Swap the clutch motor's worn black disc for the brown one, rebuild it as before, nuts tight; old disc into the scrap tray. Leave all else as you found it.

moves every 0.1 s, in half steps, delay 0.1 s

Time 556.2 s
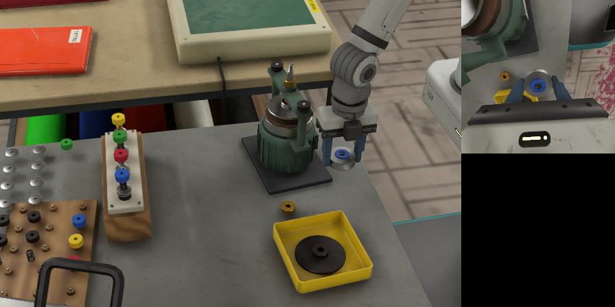C540 R560732519500600500598500520056e610604554

R493412510
R489412512
R486414518
R485414521
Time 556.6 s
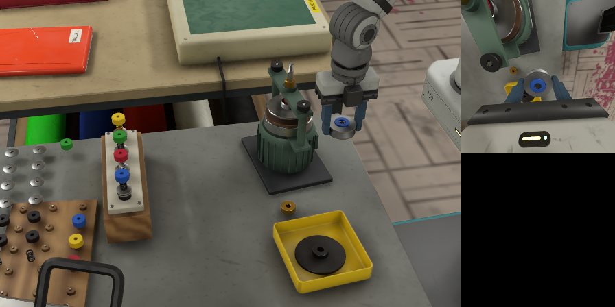C540 R558713522500600500598500520056e620598561

R480418526
R474420529
R467428537
R461436545
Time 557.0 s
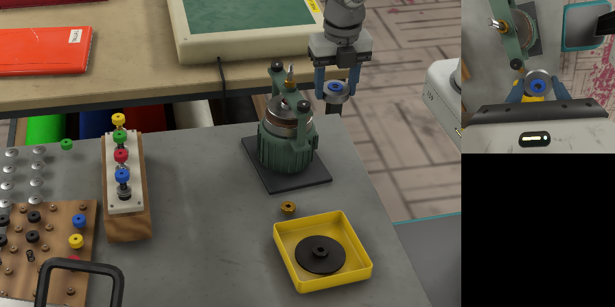C540 R554695528500600500598500520056e626594568

R454450555500500500500
R449464559
R447482565
R447498563
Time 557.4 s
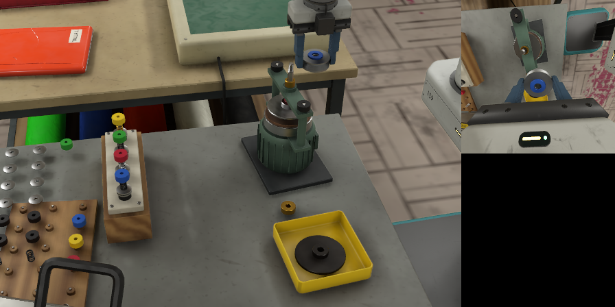C540 R544686539500600500598500519056e625594572

R455512553
R468522540
R482522522
R494518508
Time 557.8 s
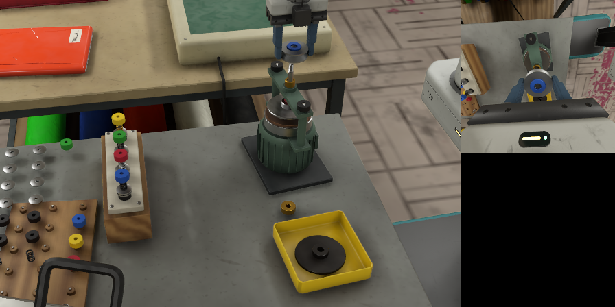C540 R535689550500600500598500520056e619596574

R499510502
hold
hold
hold
R501508498
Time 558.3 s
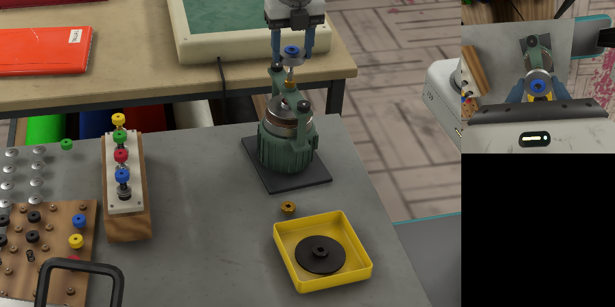C540 R535691550500600500598500520056e618596574

R501516498
R500522500
R500524500
R500526500
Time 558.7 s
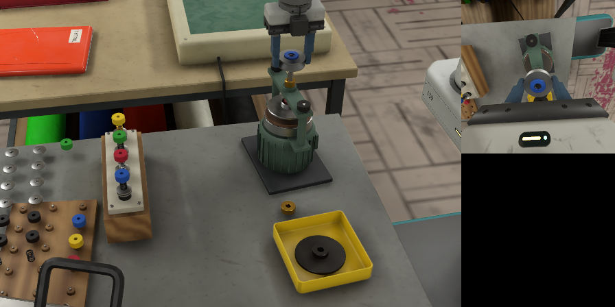C540 R535694550500600500598500520056e617597573

R500526500
R500526500
R500526500
R500522500
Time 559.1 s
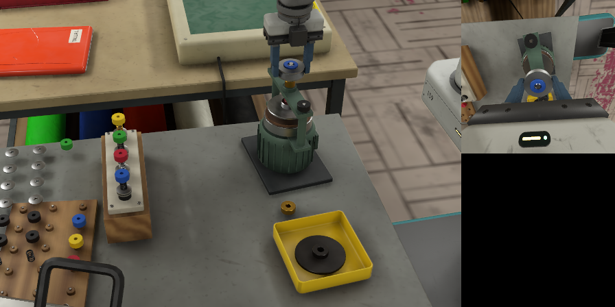C540 R535700550500600500598500520056e614598572

R500516500
R502510501
hold
hold
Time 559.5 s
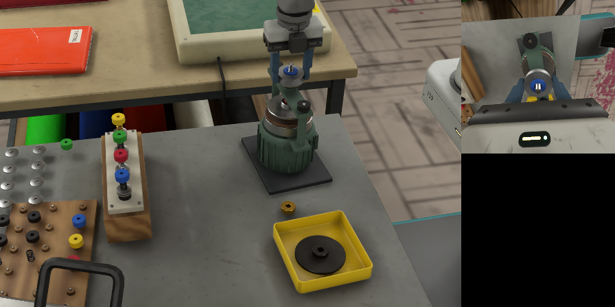C540 R535703550500600500598500520056e613598572

R500500500500500500510
R500498500500500500513
hold
hold
R500498500
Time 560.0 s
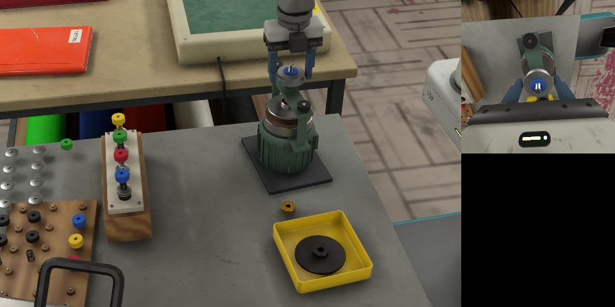C540 R535703550500600500598500520069e613598572

R500496500
R500488500
R500474500
R500448500
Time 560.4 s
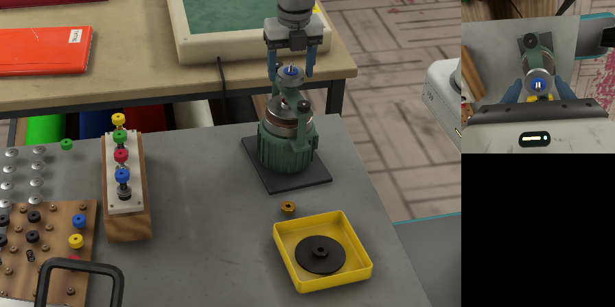C540 R535701550500600500598500520069e614598572

R498430499500496500500
R488434494500484500500
R473454486500468500476
R455476474500444500500
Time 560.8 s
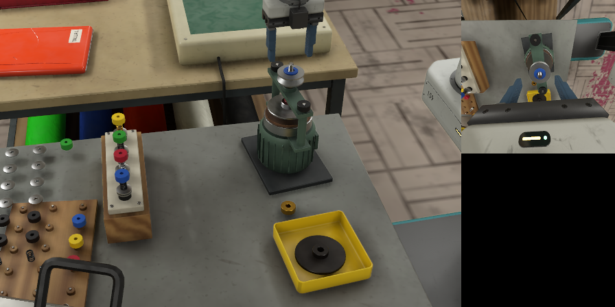C540 R533688549499600500596501527069e617596573

R442496464500422500500
R437518452500406500500
R440540442500398500500
R453556438499394502500
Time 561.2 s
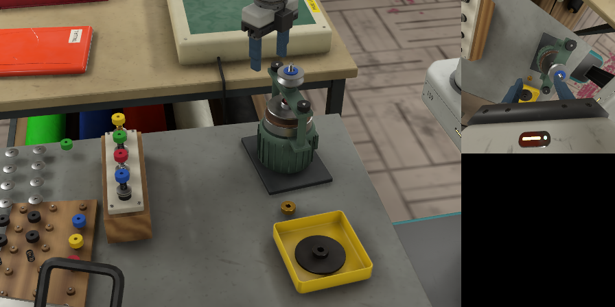C540 R521689541500600500564500576060e607601569

R471566438499392502500
R491570439499392502500
R503576441499392502500
R517578446499392502500
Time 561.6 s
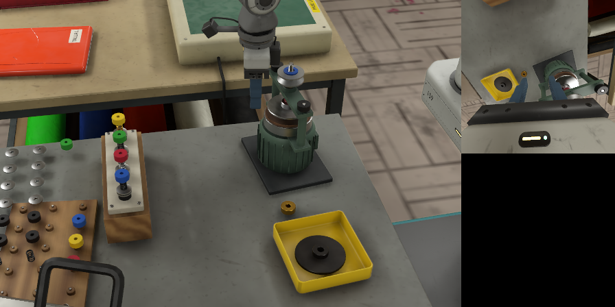C540 R516703527500600500491500600045e597610561

R526578450500392500500
R534576455500392500500
R539578459499392502500
R542578463499392502500
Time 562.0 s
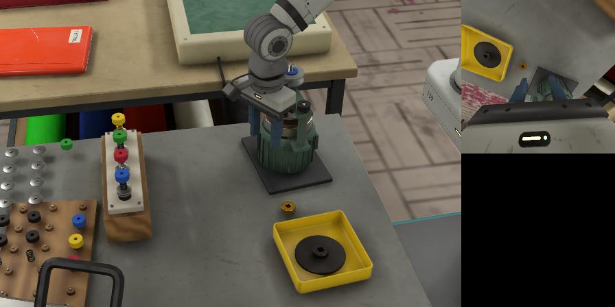C540 R522720517500600500422500563045e594614554

R542580467500392500500
R539584473500396500500
R536584478500402500500
R527576487500418500500
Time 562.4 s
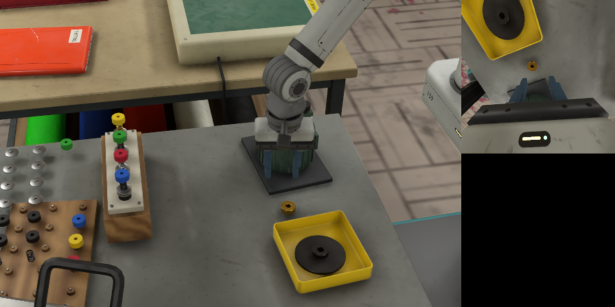C540 R530738510500600500400500491045e592619548

R518564491500436500500
R509546496497462501500
R503532499497482501500
R501516503500494500500
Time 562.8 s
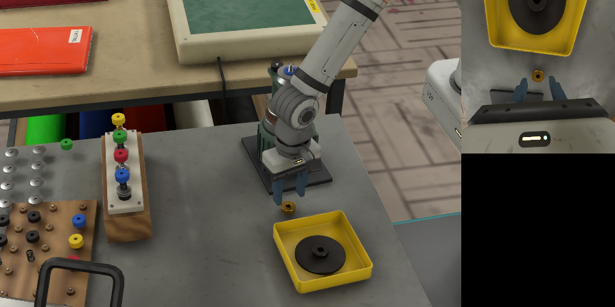C540 R534751509500600500412500452045e589624543

R500504500
hold
hold
R499512502
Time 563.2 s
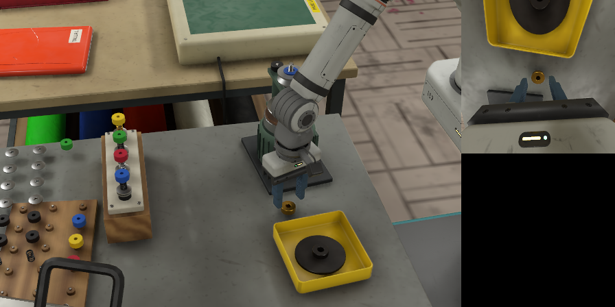C540 R534752509500600500413500451045e588625543

R499526502
R502534501
R500530500
R500516500
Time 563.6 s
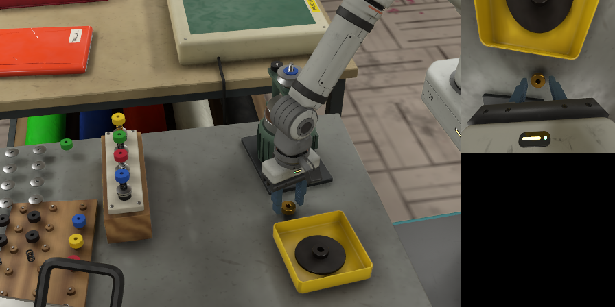C540 R534757509500600500413500451045e586628542

R500504500
hold
R502500501500500500460
R500500500500500500460
R500500500500500500460
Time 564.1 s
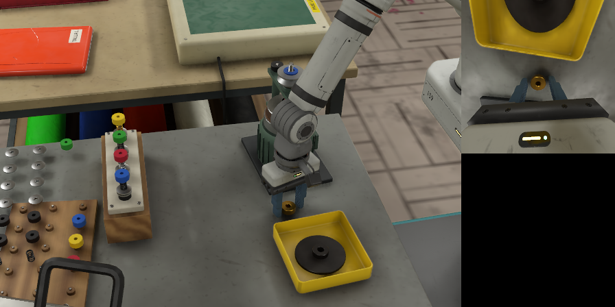C540 R534759509500600500413500451040e585629541

R500500500500500500464
hold
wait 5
R500484500
R500462500500498500500
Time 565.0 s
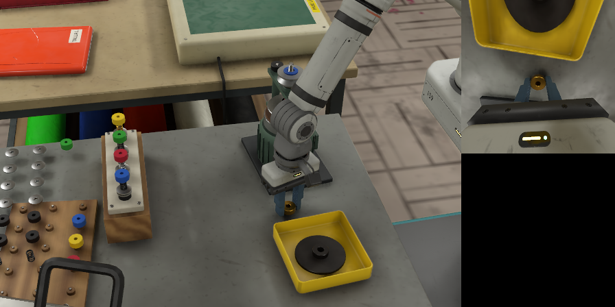C540 R534759509500600500413500451031e585629541

R502428501500492500500
R501402503500484500500
R502382505500474500500
R500372509500466500500
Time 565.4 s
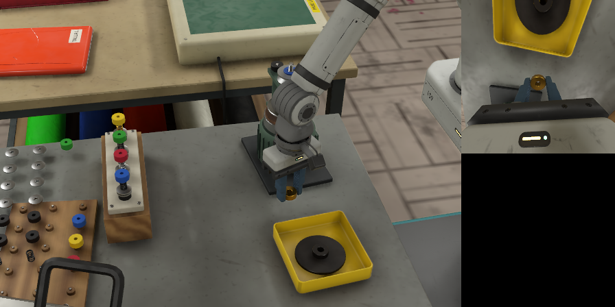C540 R534745509500600500416500446031e591622544

R502368514500462500500
R501370521500460500500
R501372528500458500500
R500374538500458500500
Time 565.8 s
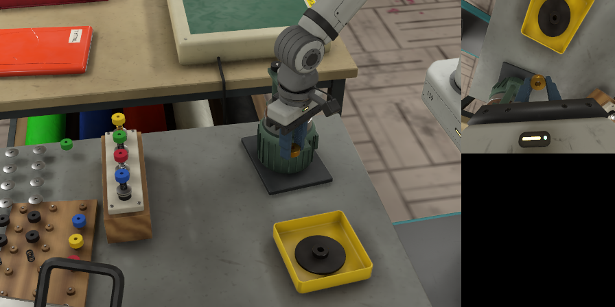C540 R534718512500600500433500425031e602609553

R503382555500460500500
R504394572501460498500
R502418593500460500500
R502444609500460500500
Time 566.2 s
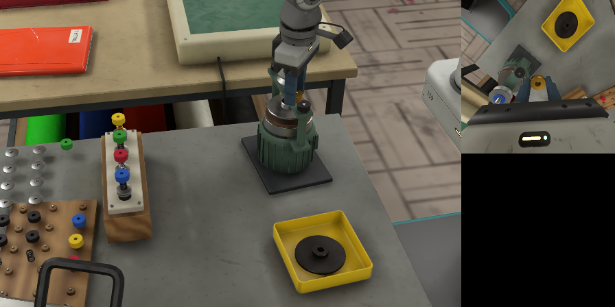C540 R534693523500600500459500409031e612600563

R503478612500464500500
R504508601502470501500
R501526568503480499500
R501528534503490499500
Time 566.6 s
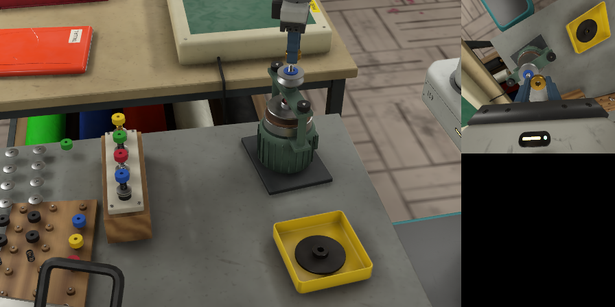C540 R535687546500600499484499401031e619596573

R500518509
hold
R500500500
hold
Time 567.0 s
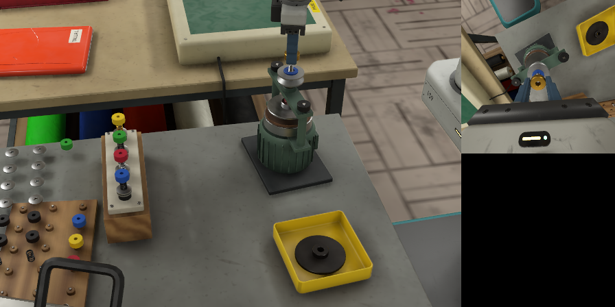C540 R535690550500600500488500401031e618596574

hold
R500498500
R500504500
R500514500
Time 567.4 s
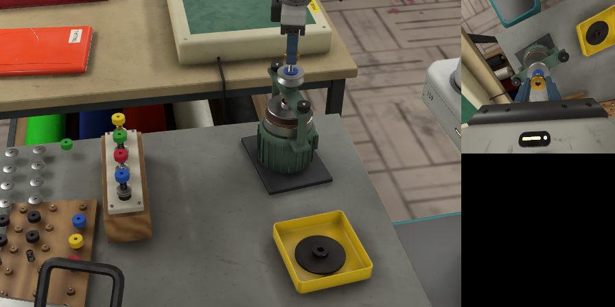C540 R535691550500600500488500401031e618596573

R500520500
R500522500
R502516501
R502508501
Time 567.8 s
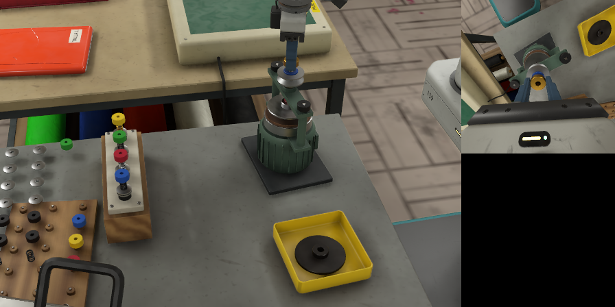C540 R535695550500600500488500401031e616597573

hold
hold
R502502501500548500500
R500502500500596500500
R500502500500618500500
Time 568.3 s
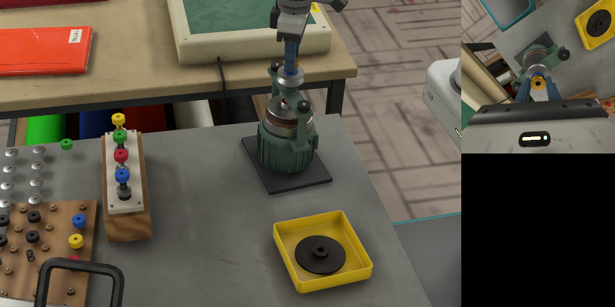C540 R535695550500600500466500406031e616597573

R500502500500620500500
R500502500500620500500
R500502500500620500500
R500502500500620500500
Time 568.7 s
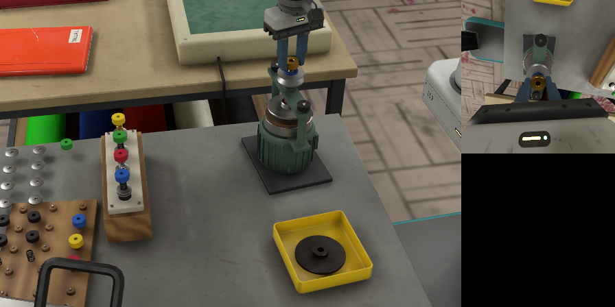C540 R535695550500600500406500465031e616597573

R500502500500620500500
R500502500500620500500
R500502500500620500500
R500502500500620500500
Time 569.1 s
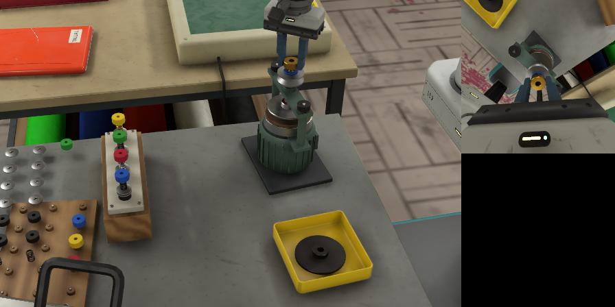C540 R535695550500600500413500549031e616597573

R500502500498620499500
R500502500498620499500
R500502500500620500500
R500502500498620499500
